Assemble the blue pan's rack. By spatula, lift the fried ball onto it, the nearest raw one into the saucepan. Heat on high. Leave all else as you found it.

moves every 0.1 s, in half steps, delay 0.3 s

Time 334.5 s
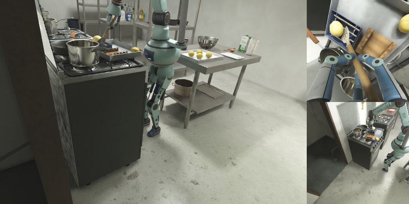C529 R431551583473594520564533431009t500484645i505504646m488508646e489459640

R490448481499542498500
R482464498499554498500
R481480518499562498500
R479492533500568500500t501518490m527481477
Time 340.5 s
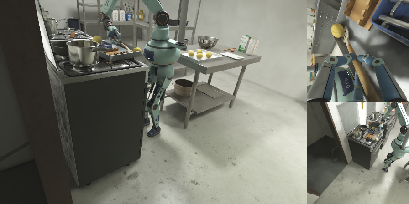C529 R440587625560561448458579545008t500485645i505504645m488509645e449475664

R511502491t502517491
R509502492t502517491
R509500492t502517491
R507500493t502517491
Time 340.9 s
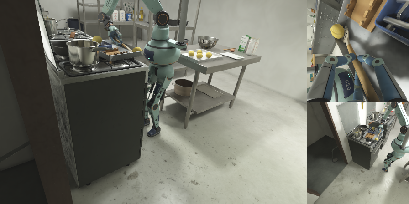C529 R442587624560561448458579545007t500485645i504504645m489508645e450475663

R507500493t502517491
R507500493t502517491m525480478
R506500494500498500500t502517491
R504502495499498498500t502517491
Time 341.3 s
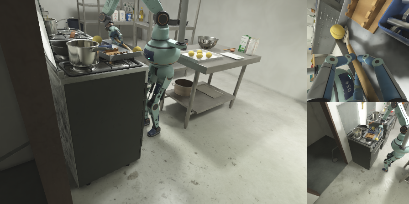C529 R444587622560561448458579545007t500485645i504504645m489508645e451474662

R499502496498498497500t502517491
R496502498497498495500t502517491
R494504499494496494500t502517491i483491488
R493506500492496491500t502517491
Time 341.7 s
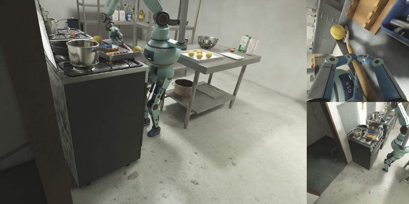C529 R444587621561560448459580544007t500485645i504504645m489508645e450475662

R490510499489496488500t502517491
R490516499485496484500t502517491
R490516499485498484500t502517491
R491516504487500484500t502517491
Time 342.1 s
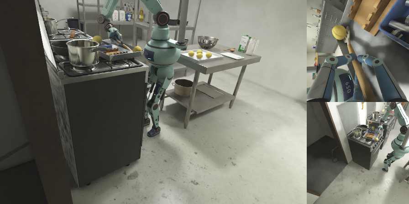C529 R443588621565554447462584539007t500485645i504504645m489509645e445481661

R490510507491500489500t502517491
R488506511493500493500t502517491
R491502508494500494500t502517491
R493502504t502517490i484491489m525479477
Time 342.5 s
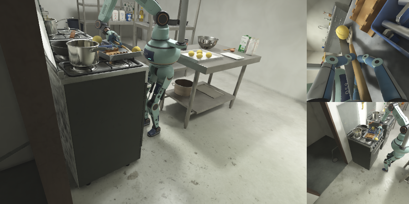C529 R441591621571541443471591530007t500485645i504503645m489508645e438490662

R497500502498500497500t502518490
Rt502518490
Rt502518490
Rt502518490
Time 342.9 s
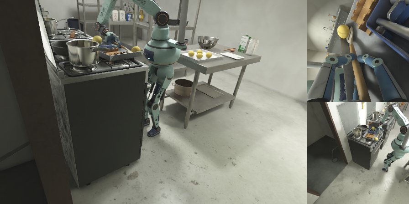C529 R439591623572538442473592527007t500485645i504503645m489508645e436492663

Rt502518490
R500498500t502518490
R498494501t502518490
R498488501t502518490
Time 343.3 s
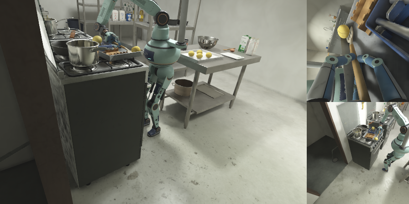C529 R439591623572538442474593527007t500485645i504503645m489508645e436492663

R498476504498500497500t502518490
R496464505497502495500t502518490
R492452503498504494500t502518490i484492490
R490446499498508494500t502518490
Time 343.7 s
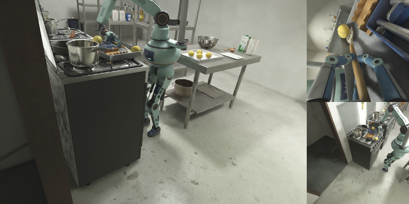C529 R439589623572538442474593527007t500485645i504503645m489508645e437491664

R486438497498512497500t502518490m524478477
R482436498499514498500t502518490
R482438498499512498500t502518490
R486446497496510498500t502518490i485492490
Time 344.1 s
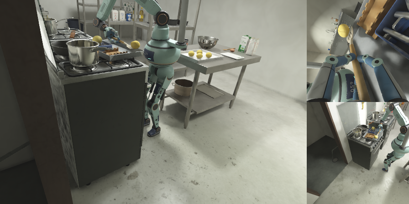C529 R437579623571535439478593528007t500485645i504503645m488508645e442483666

R491466497499508498500t502518490m525479477
R496482498499506498500t502518490
R497492499t502518490
Rt502518490
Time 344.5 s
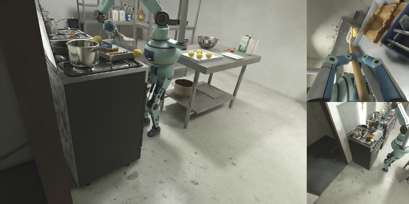C529 R433566622565535433480594529007t500485645i503503645m488508645e447477668

R500500500t502519490
Rt502519490
Rt502519490
R500500500501500502500t502519490
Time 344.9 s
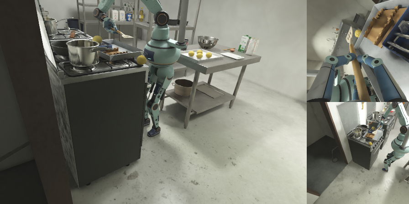C529 R433565622564534431481594529007t500485645i503503645m488508645e447476669

Rt502519490
Rt502519490i486493491
Rt502519490
Rt502519490m525478477
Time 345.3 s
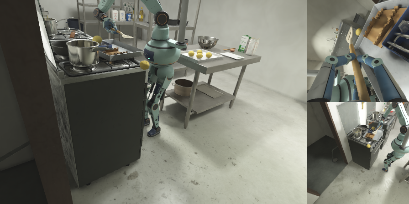C529 R433565622564535432481593530007t500484645i503503645m488508645e448476669

Rt502519489
Rt502519489
Rt502519489
Rt502519489
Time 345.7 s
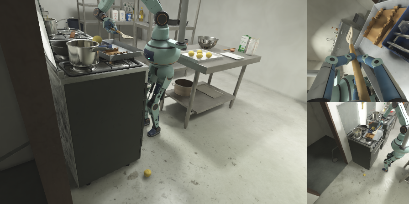C529 R433565622564535432481593530007t500484645i503503645m488507645e448476669

Rt502519489
Rt502519490i486492491
Rt502519490
Rt502519489
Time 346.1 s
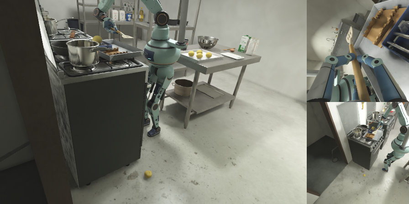C529 R433565622564535432481593530007t500484645i503503645m488507645e448476669

R494502506500498500500t502519489
R487504516501496502500t502519489
R473508535504494502500t502519489
R458510552504490502500t502519489
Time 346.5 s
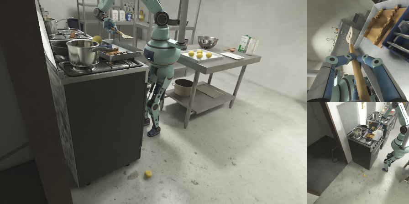C529 R433565622564535432481593530007t500484645i503503645m488507645e447476669

R450514562505486504500t502519489
R448516566505486504500t502519489
R448520563506488506500t502519489
R450526559506492506500t502519489
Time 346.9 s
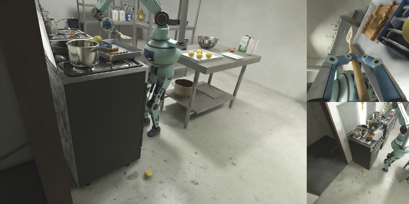C529 R426567631567538437477592531007t500484645i503503645m488507645e443481672

R453532553506494506500t502519489m524478476
R454538547507498507500t502519489
R458542542507500507500t502519489
R466542535507500507500t502520489
